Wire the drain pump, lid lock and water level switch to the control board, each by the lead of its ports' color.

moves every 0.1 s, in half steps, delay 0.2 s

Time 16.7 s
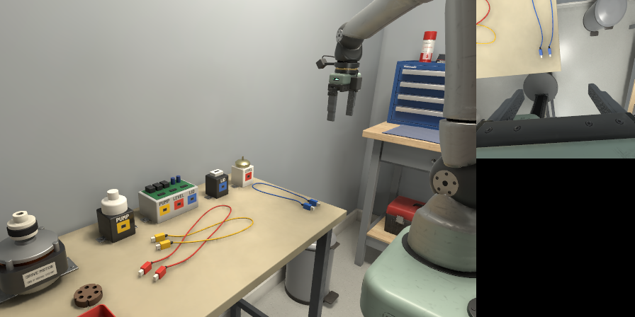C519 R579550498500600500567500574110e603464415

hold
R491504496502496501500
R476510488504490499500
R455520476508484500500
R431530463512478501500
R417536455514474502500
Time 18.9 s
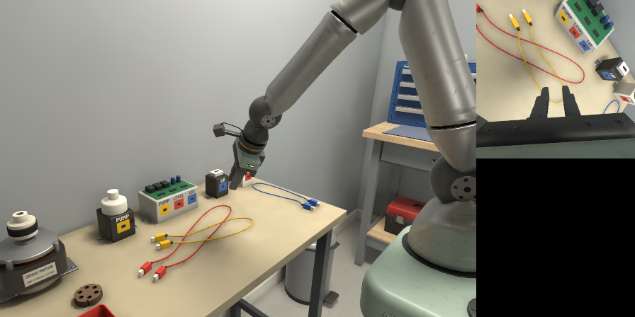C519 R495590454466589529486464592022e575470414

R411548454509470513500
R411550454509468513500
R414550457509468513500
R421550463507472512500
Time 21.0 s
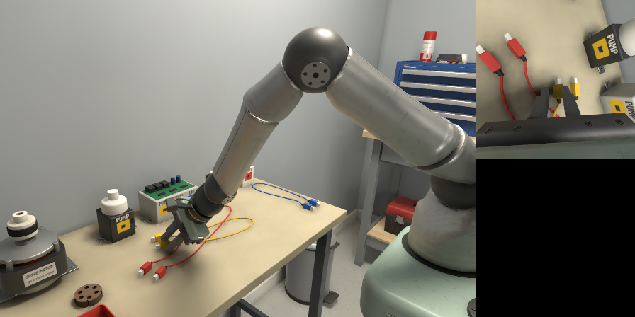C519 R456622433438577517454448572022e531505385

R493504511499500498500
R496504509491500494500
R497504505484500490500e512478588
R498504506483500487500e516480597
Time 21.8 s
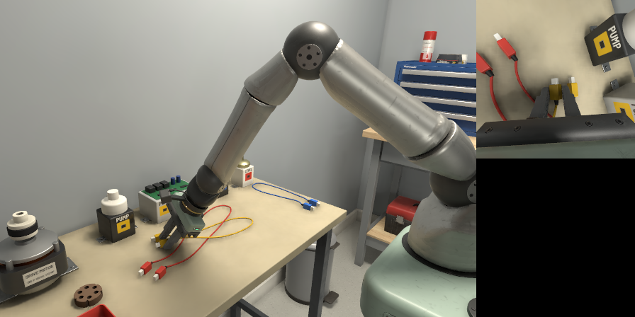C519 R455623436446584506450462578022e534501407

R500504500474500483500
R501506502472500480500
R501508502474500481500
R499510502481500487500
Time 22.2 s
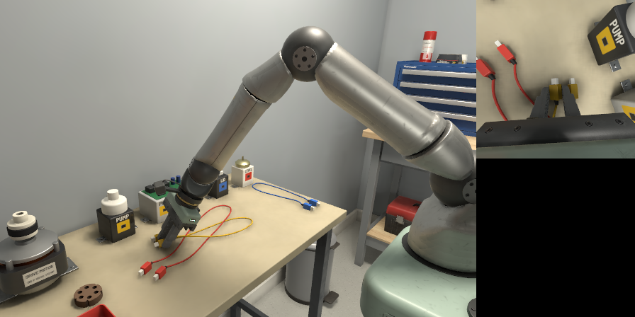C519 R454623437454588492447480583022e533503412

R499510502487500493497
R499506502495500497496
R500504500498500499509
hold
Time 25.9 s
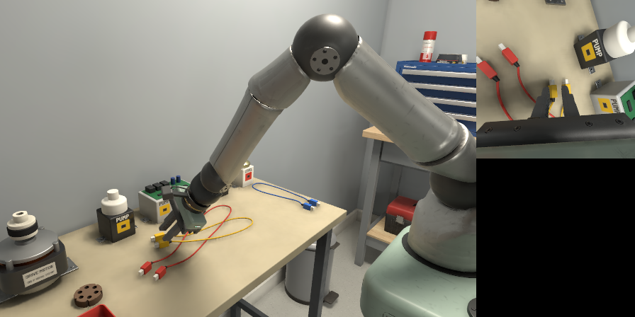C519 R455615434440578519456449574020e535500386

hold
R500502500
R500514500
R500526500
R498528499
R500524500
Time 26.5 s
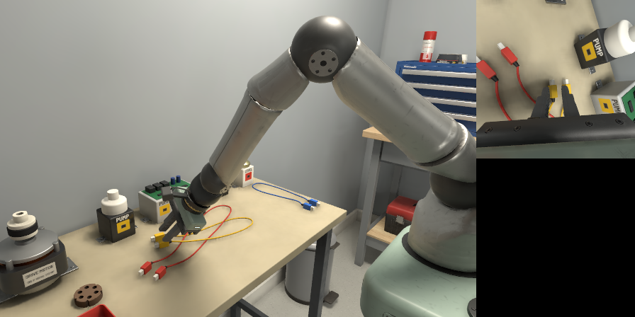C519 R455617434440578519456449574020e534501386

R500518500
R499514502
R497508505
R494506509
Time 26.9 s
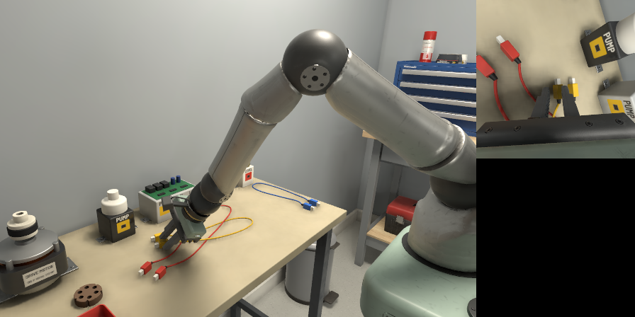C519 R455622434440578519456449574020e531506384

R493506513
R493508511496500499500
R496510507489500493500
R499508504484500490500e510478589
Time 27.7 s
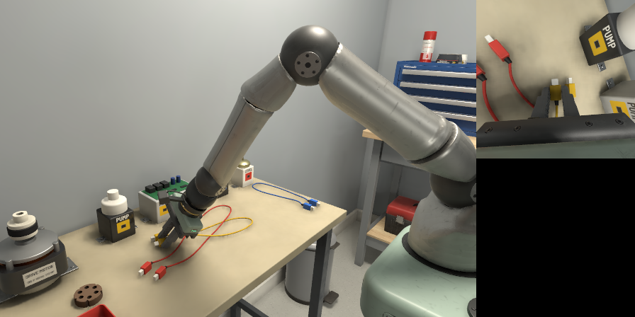C519 R453623437444582511454459578020e532503402

R495500503476500488500
R497504503472500482497
R501506498470498480500
R501508504472500482497
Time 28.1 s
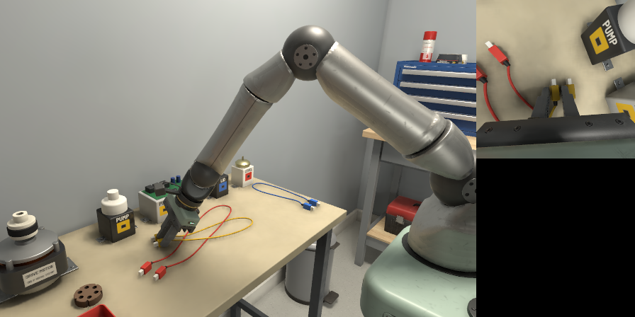C519 R453623438451587499451474583020e533503412

R501510504478502488500
R500510500487500493497
hold
hold
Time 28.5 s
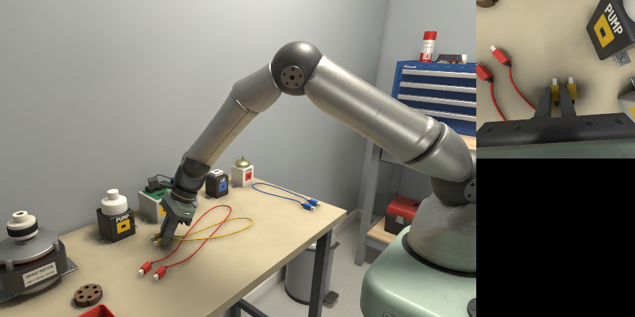C519 R453625439462591481450498586014e529510412

R500500500500500500496
R500500500500500500509
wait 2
R500500500500500500512
hold
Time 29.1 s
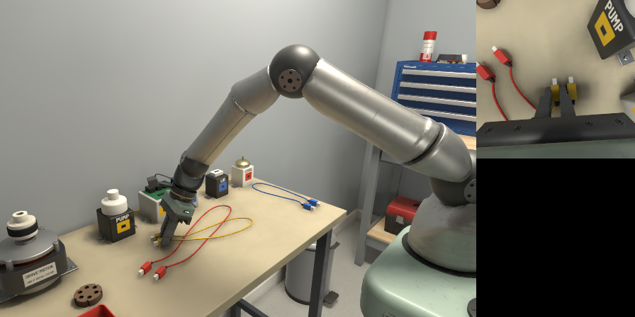C519 R453625439464591478449500586013e528511413

hold
R501496498509500506500
R502490492521500514500
R503484488528500518500
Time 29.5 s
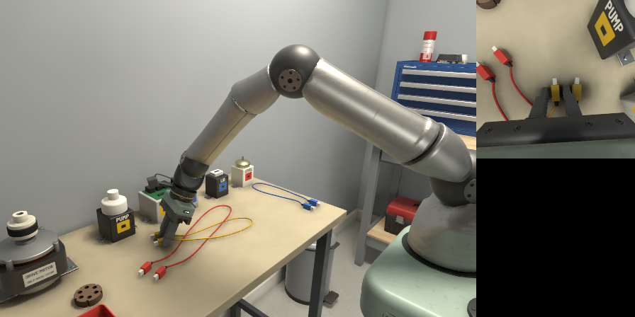C519 R453625439464591478449500586025e528511413

R504480491530502518500
R504482493527502515500
R505486495520500511500
R510494492515500506500e510484486
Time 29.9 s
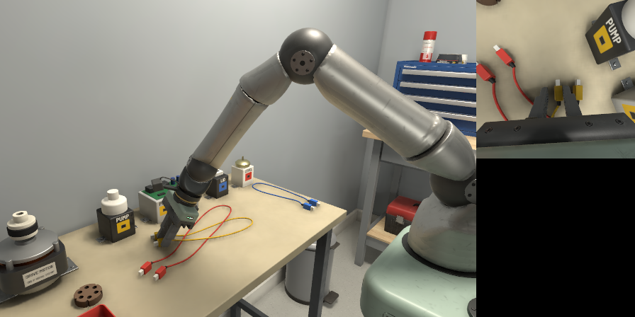C519 R453622437453588495451478584025e533502410

R508492494517500507497e490496419
R501484488522498512496e484506378
R500478494525500517500e488518365
R499480498521502514500e495518400
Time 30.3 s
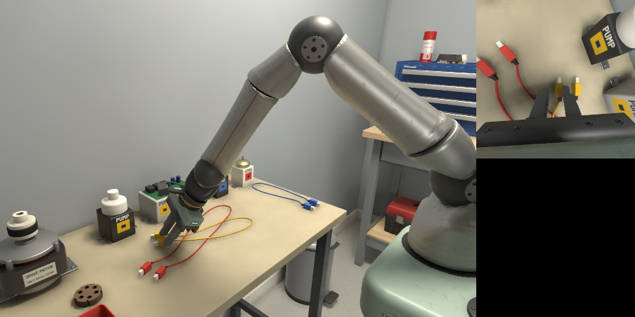C519 R455620435447584508453463580022e535499404

Re499510456
R501498504
hold
hold
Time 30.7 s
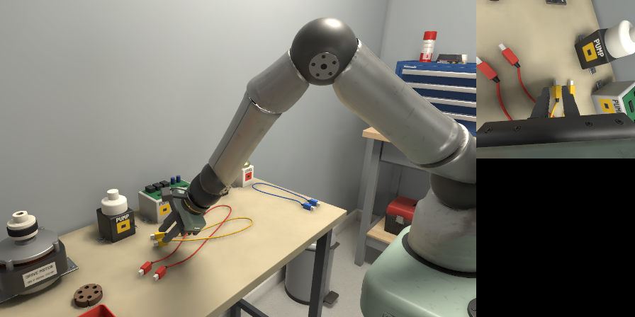C519 R455616434440578519457449574021e534501384

R498498501
R495496505
R494496507
R496500507
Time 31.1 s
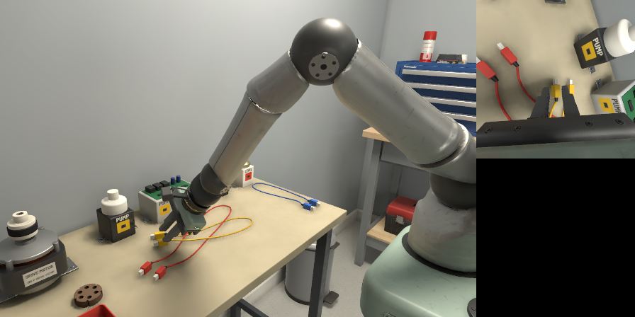C519 R455616434440578519457449574021e534501384

hold
hold
R498514499499502502500
R498528499
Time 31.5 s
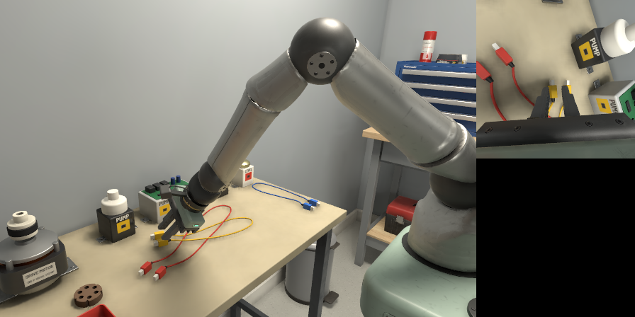C519 R454616436440578519457449574021e534501386

R498528499
R499522502
R500518500
R500514500
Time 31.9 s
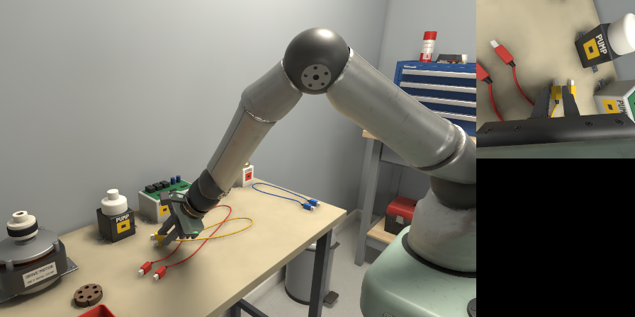C519 R454620436440577519458448575021e531505384

R499508504
R496506509
R493506513
R495508511499500498500
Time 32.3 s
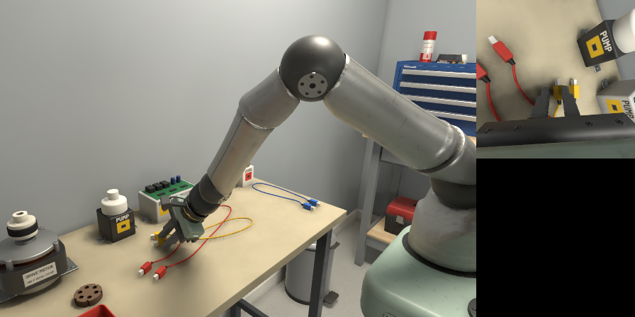C519 R454622436439577520458448574021e530507383

R496508507491500494500
R498508506482500489500
R501508504481500487500
R499502504482500489500e520480605
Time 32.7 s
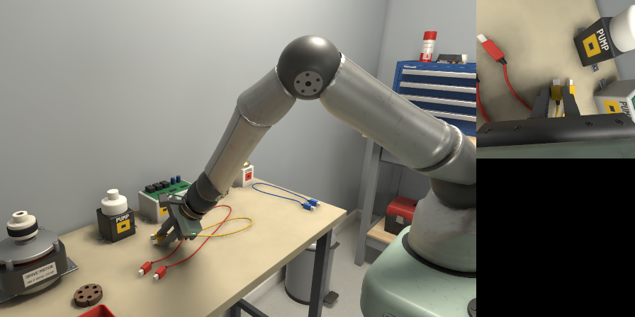C519 R452622439440578518457450576021e530507389

R498502501484500492500
R495500503480500491497
R495500505474500487496
R499504502470500482500
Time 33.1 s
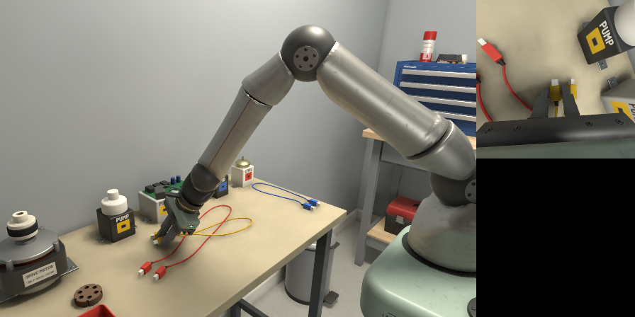C519 R452623439447585507454465581021e533502411

R500506500468500481500
R501508502473500485500
R501510504482500489500
R501512502489500493500
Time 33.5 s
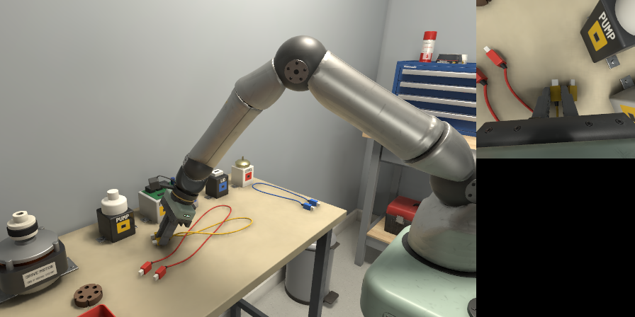C519 R451624439458590488451489587018e530508410

hold
hold
hold
R500500500500500500491
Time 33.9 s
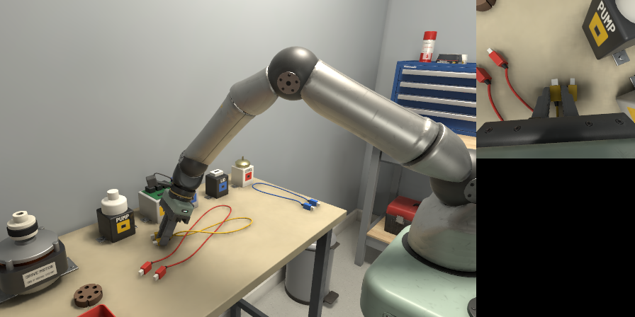C519 R452625440463591479451500587018e528512412

R500492500500500500491
R499480502501502502491
R501470504501506502500
R504470509500524500500
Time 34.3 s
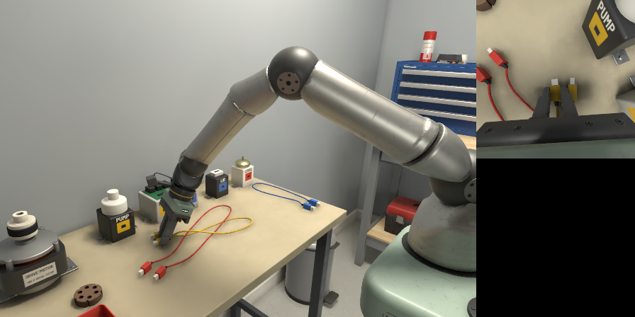C519 R452624440464591479451500587017e528511412

R506476516500542500500
R507480520500556500500
R508484523500566500500
R508486525500570500500
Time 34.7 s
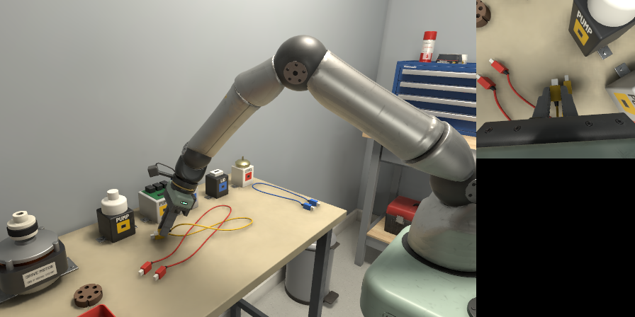C519 R453618442460590486467500594017e531506409

R507488527500570500500
R507490527500570500500
R507492527500570500500
R507494529502564501500
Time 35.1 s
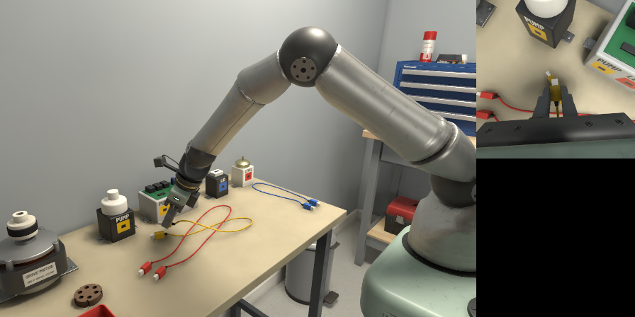C519 R454615448458590508518500598017e531504397

R506498531502556501500
R505502536500536500500e484534481
R503508542500518500500e487520517
R499514537e488518524
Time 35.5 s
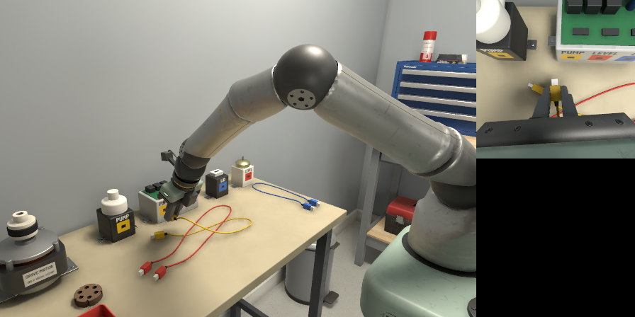C519 R456614454466590527562500578017e527512382

R494516521
R496510509
R499504504
hold
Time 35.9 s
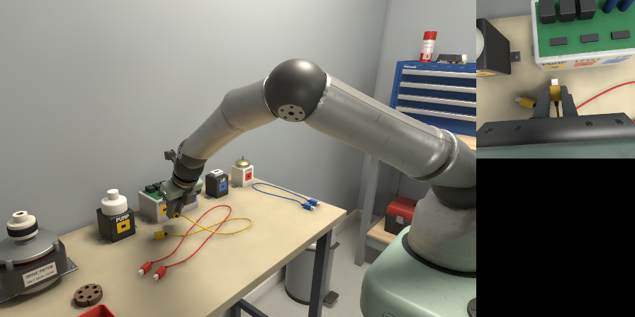C519 R456616461469590529568500573017e525516385

hold
R494500507498500499500
R491498512
R488500513499498498500
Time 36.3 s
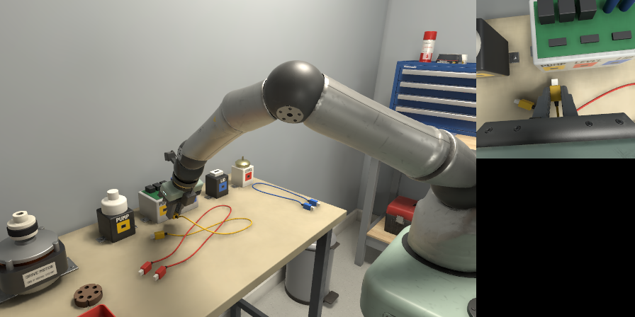C519 R455617462469590529568500573017e524517386

R489500512
R489500512500500500500
R489500510
R490500508
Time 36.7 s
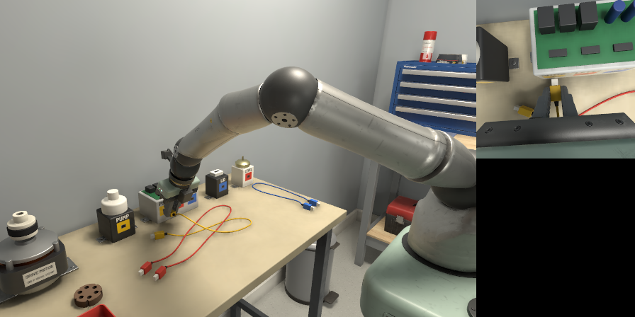C519 R453617465470591528568500574017e523519388

R489500510
R484500512
R484500514
R481500518
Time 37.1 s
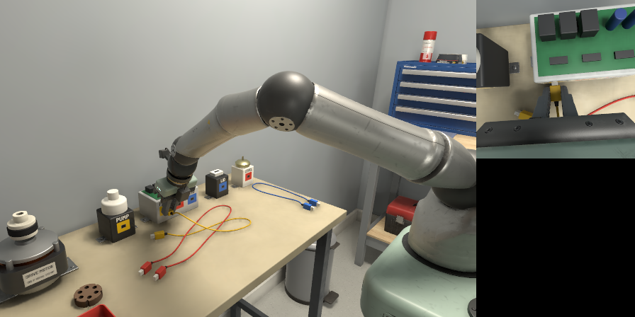C519 R451616466470591528568500574017e522521390

R481500518
R487500511
R492500506
R497500503
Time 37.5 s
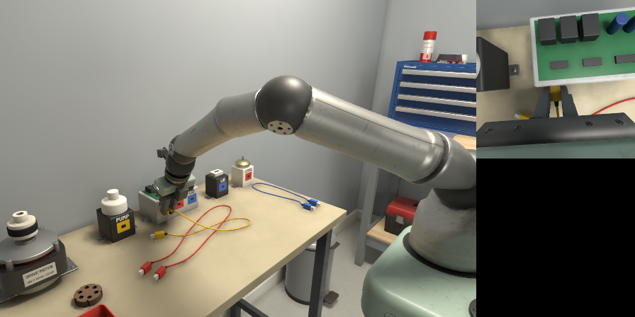C519 R450616467471592527568500574017e521523391

R500500500
R502500501
hold
hold
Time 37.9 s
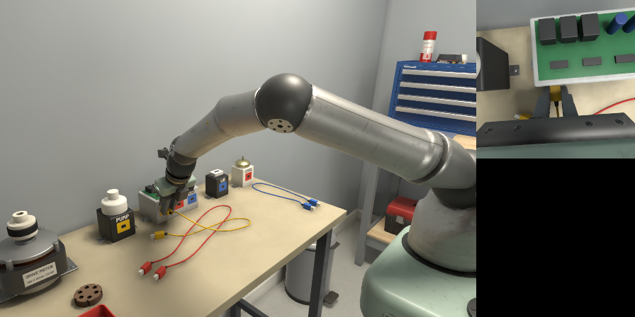C519 R450617467469591528568500574017e522522390

R502500501500500500513
hold
hold
hold
R501496498
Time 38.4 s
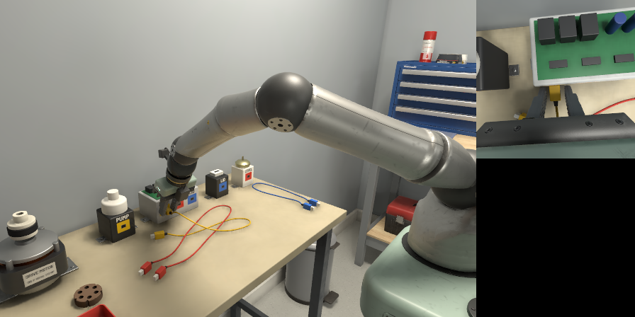C519 R450617467469591528568500574030e522522390

R503488495
R507476487
R510468478
R508470469502492499500
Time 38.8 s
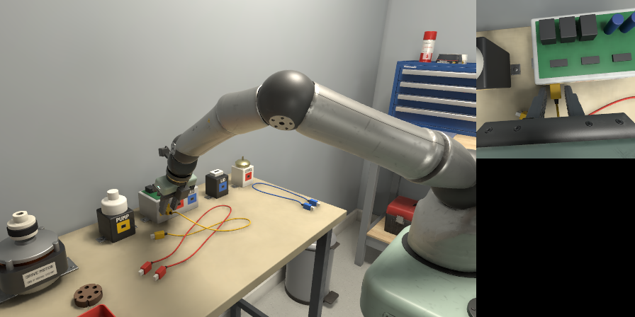C519 R451615466469591528568500574030e522521390

R505480466510476494500
R500490467517460492492e516472486
R498498468523448492500e518468496
R497502472529440493500e521462508
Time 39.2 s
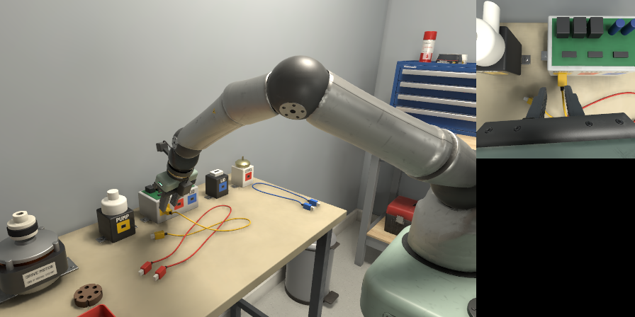C519 R452609460468590529557494582030e525515384

R495504472530436496500e523456525
R496506474528440497500e525452548
R495506478525448500500
R497506481520454503500
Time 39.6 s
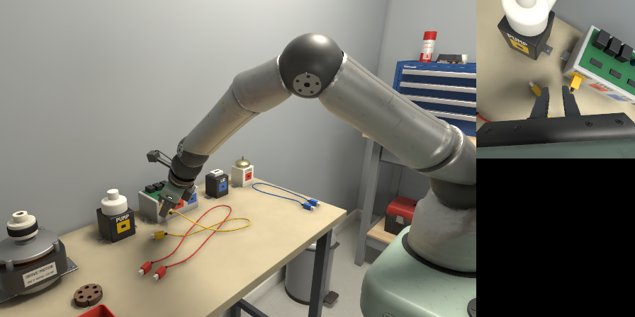C519 R452610453458585531515474595022e530507386

R498506483517460505500
R498506485515464504500
R496506484513466505500
R494504482513466505500
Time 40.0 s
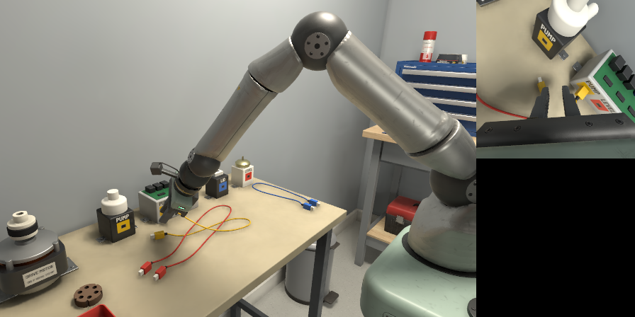C519 R451611449446580528485459590022e537497406

R494508482511472507500
R494516476507480506500
R496516484503490503500
R498514491500496500500
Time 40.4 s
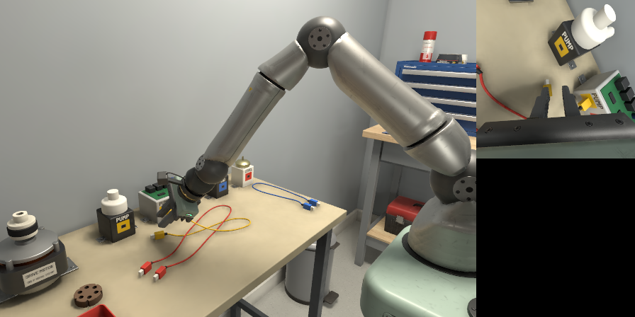C519 R450613445437575522468449580022e542497427

hold
hold
hold
R498516499
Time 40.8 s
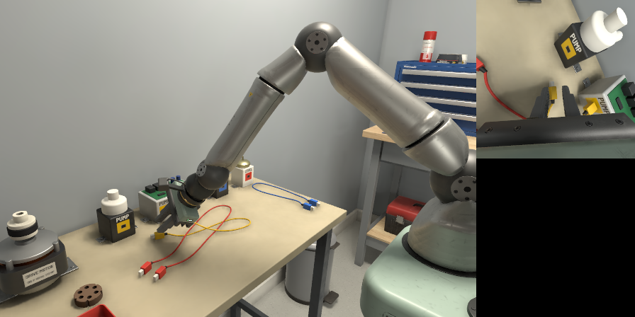C519 R450615444436574521465449579022e542500430

R498530499
R500532500
R500524500
R500518500
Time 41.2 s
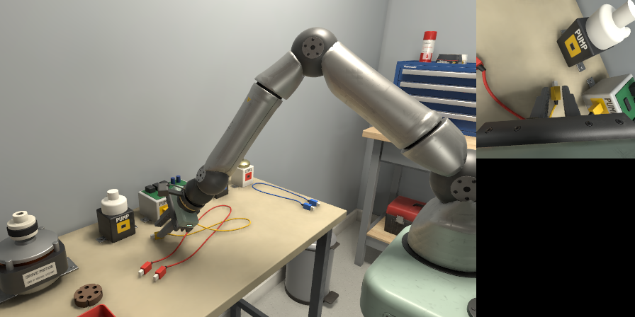C519 R449619444436574520465449579022e541502432

R500510500
R499506504
R497504510
R495506513
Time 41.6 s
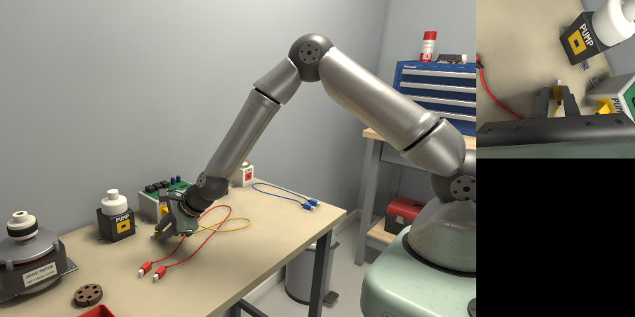C519 R449622444436574521466448578022e540505434

R495506513
R497504510491500496500
R498504506482500491500e507502514
R498504506476500490500
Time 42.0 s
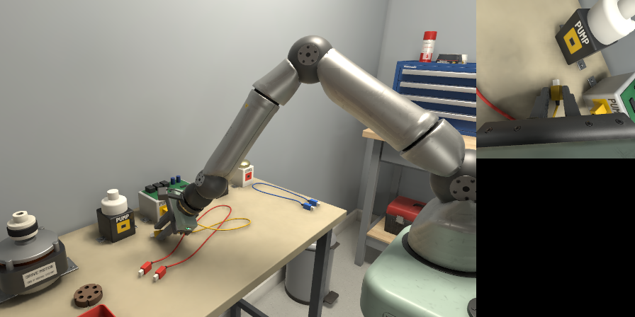C519 R448622447436574520466449579022e540506435

R497504503472500489497
R498504501469500486500
R501504498467500485500
R501506498467500485496
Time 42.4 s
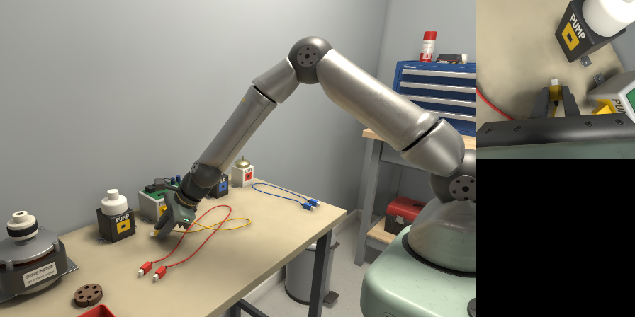C519 R448623448443582505462469587022e540506436

R500508500469500486509
R501512498476500490500
R502512499485500494500
R502506501493500496497
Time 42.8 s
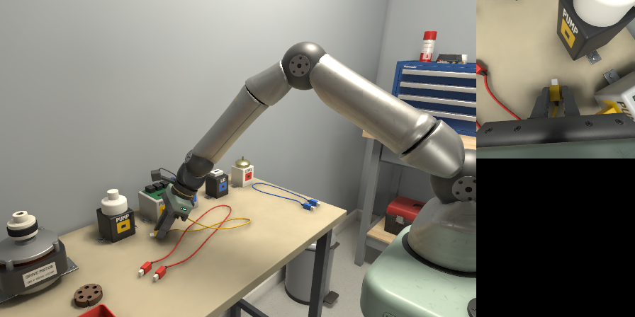C519 R448624447452586484460495591021e536509433

R500506500499500498496
hold
hold
hold
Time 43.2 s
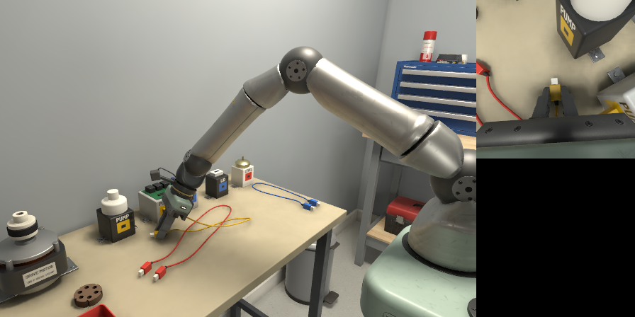C519 R448625447454587480460500592018e535511434

hold
R500500500500500500491
R500494500500500500491
R499482498500500500492e508488500
R499472498500504500500
R495474495501520498500
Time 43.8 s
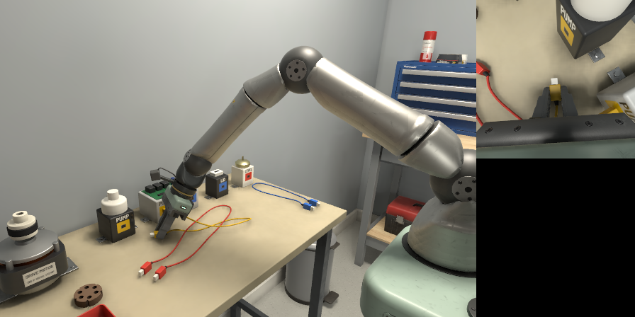C519 R448624447454587480460500592017e535511434

R490476489501538496500
R488480484502552492500
R487484486503560490500
R485488486500564492500
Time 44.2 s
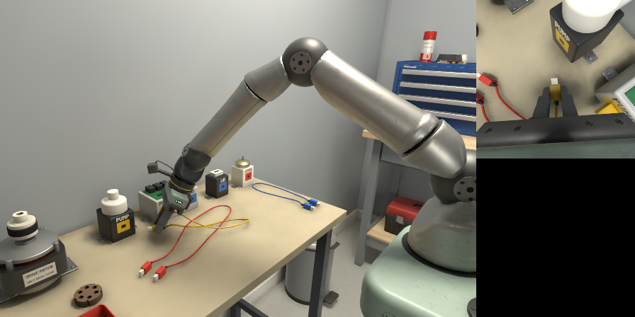C519 R447619446453587487474501597017e536506427

R485490486500566492500
R485492486498566491500
R484492483498562493500e471556374
R487492488499548496500e478556403
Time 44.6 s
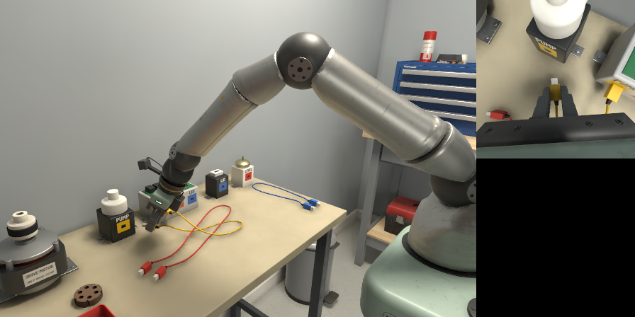C519 R444616443458591508522501598017e530506402

R488496489501532498500e486546436
R495502497499524498500e487552447
R498504499497524495500e482590427
R490502499499520498500e479638414
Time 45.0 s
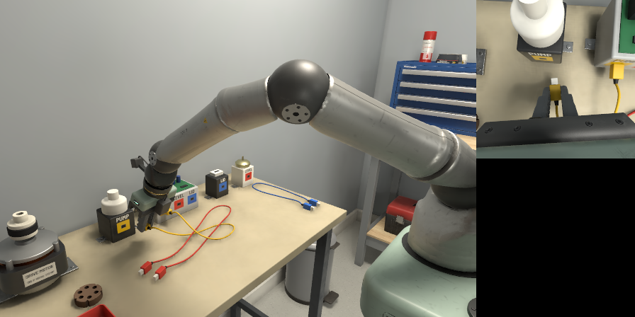C519 R441614440467592521556501583017e525517381

R476500488e486662426
R479500484e495632457
R490500489e501576482
R498500499499500502500
